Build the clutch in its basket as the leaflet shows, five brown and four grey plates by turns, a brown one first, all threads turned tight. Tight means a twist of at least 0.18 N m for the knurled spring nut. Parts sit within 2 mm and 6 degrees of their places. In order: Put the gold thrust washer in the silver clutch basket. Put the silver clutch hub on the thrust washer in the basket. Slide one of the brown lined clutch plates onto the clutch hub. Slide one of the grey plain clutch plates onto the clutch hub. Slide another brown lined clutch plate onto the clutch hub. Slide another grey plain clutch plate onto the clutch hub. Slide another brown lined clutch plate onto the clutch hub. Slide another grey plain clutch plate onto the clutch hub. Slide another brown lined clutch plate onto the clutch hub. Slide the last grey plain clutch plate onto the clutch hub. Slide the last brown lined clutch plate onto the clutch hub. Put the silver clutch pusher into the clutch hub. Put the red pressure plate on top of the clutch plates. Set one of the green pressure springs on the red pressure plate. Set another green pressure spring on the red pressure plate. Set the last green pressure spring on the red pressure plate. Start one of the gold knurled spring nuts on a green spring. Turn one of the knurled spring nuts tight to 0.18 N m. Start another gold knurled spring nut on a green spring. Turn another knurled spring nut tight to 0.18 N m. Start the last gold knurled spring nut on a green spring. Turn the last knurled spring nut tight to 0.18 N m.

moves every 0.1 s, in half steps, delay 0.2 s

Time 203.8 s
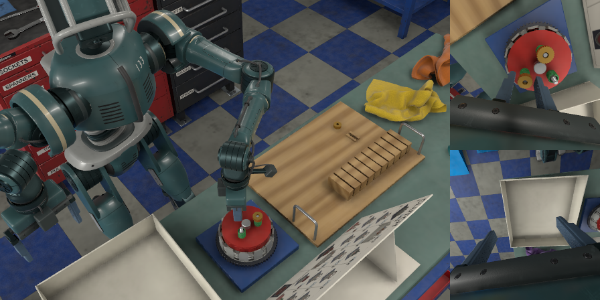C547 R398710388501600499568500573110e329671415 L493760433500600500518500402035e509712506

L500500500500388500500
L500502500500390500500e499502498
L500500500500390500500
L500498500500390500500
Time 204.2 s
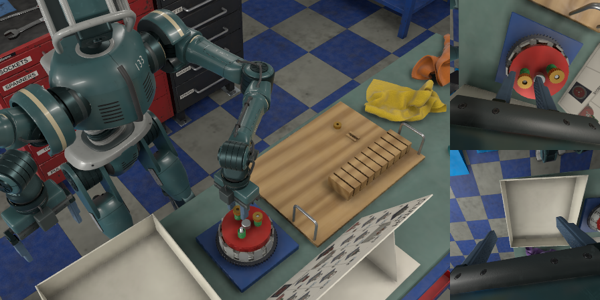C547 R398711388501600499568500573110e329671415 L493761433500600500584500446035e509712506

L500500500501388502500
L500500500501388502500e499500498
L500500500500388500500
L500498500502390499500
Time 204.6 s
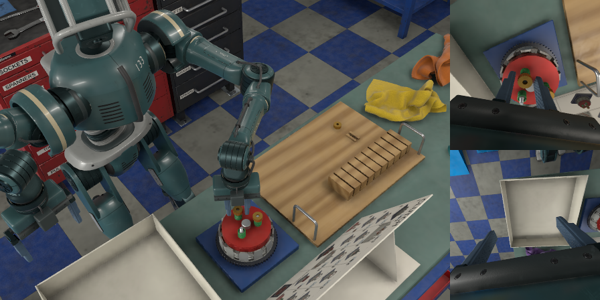C547 R398710388501600499568500573110e329671415 L493760433500600500594500535035e509713506

L500500500502390499500
L500500500500388500500e500502500
L500500500500388500500
L500500500500388500500
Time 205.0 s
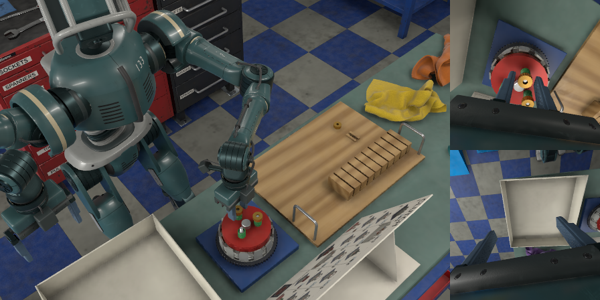C547 R398710388501600499568500573110e329671415 L493760433500600500539500592035e508714505

L500500500500390500500
L500500500500390500500e500504500
L500500500500390500500
L500500500500388500500
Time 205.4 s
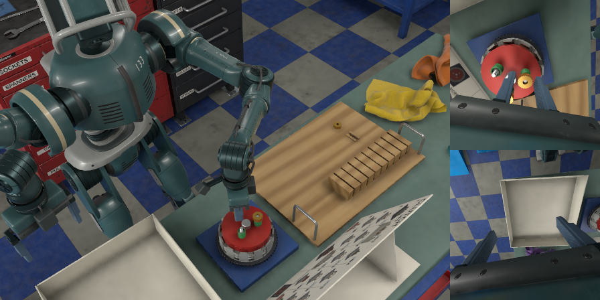C547 R398711388501600499568500573110e329671415 L493760433500600500460500592035e508715505

L500500500500396500500
L500500500500434500500
L500500500500476500500
hold
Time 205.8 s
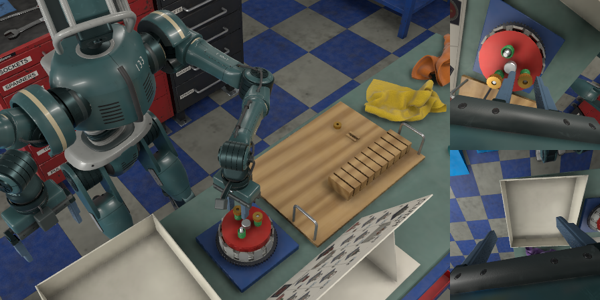C547 R398710388501600499568500573110e329671415 L493760433500600500416500554035e508717505

L500500500500500500484
hold
hold
hold
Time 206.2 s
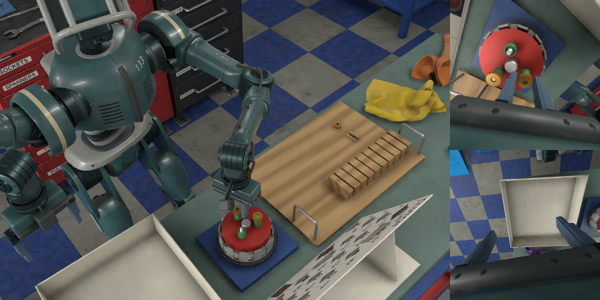C547 R398710388501600499568500573110e329671415 L493760433500600500415500552025e508717505

hold
L500500500500500500493
L500500500500500500504
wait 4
L500500500500546500500e502488501
L500500500500592500500
L500500500500610500500
L500500500500610500500
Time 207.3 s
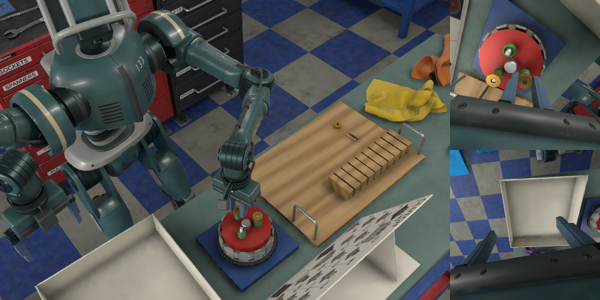C547 R398710388501600499568500573110e329671415 L493760433500600500429500570025e508716505

L500500500500610500500
L500500500500610500500e501492502
L500500500500612500500
L500500500498612501500
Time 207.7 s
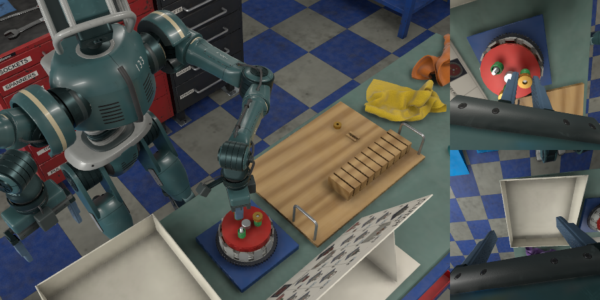C547 R398710388501600499568500573110e329671415 L493760433500600501502499600025e508715505

L500500500498612501500e502494499
L500500500500610500500
L500500500500610500500
L500500500500612500500
